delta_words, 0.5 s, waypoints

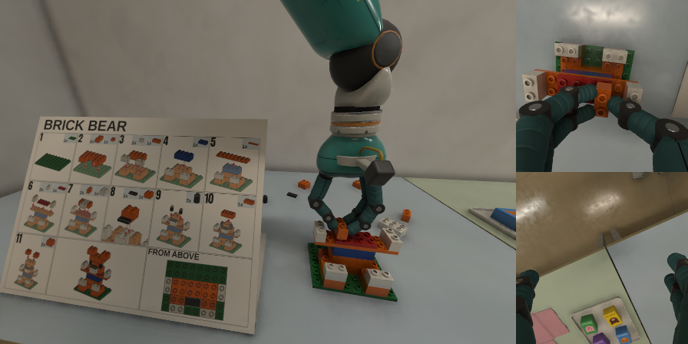R 501 43 -28, 0 100 -1, -87 0 49, 126, tips 0 -75 146, 12 74 147, -12 74 147. L 140 187 235, 7 100 -2, -99 7 12, 9, tips 0 13 145, 12 -12 146, -12 -13 146. Base. Head 22 22. Camera 291, 0 38 92, 100 0 0

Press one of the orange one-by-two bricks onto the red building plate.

R right 0i500500500m500500500 L left 1 up 2 tipleft 1 close 9t500471484i500527486m500526486 B500500500
